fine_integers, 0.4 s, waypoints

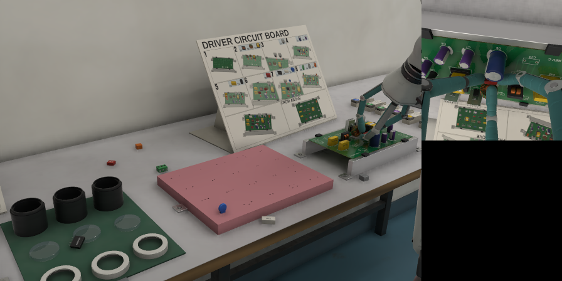R 221 -628 62, 45 -34 -83, 75 65 13, 12, tips 0 -17 199, 12 8 200, -6 4 197. Base. Camera 47 425 457, 46 -80 -38, -87 -50 0
22113,-62784,6241,11023,23041,-1599,1244,0,-1666,19949,1168,757,19952,-635,356,19749,0,0,0

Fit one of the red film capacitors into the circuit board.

22188,-62815,6241,11623,24001,-1736,0,0,-1175,19819,759,172,19745,-654,371,19753,-8,6,-5
